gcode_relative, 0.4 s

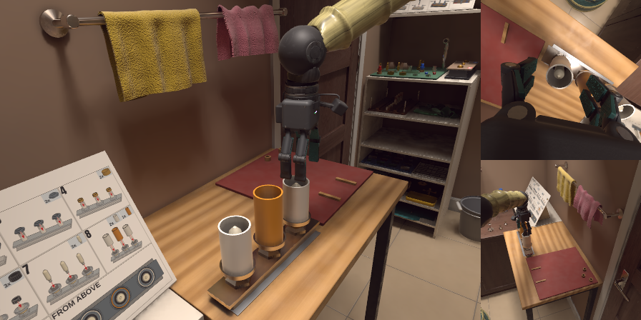R 669 -14 1026, 0 -1 -100, -8 100 -1, 87. Camera 444 556 1315, 50 -76 -41, -85 -53 -6

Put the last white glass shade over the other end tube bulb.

G91 G1 X-38.9 Y0.5 Z47.0 A0.1 B-0.1 C0.0 S110.2
